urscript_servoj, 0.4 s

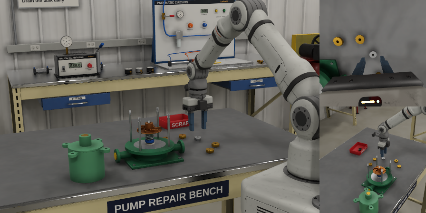R joints 14 45 86 0 49 0, 654 -143 58, -1 0 -100, -23 -97 0, 44. Torso joints 569. Camera -557 1069 544, 74 -63 -23, -65 -76 -2
servoj([0.2368, 0.7772, 1.5069, 0.0015, 0.8628, -0.0057])
rq_move(152)
set_torso([0.569])

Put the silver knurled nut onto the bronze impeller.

servoj([0.2373, 0.8001, 1.5162, -0.0037, 0.8245, -0.0077])
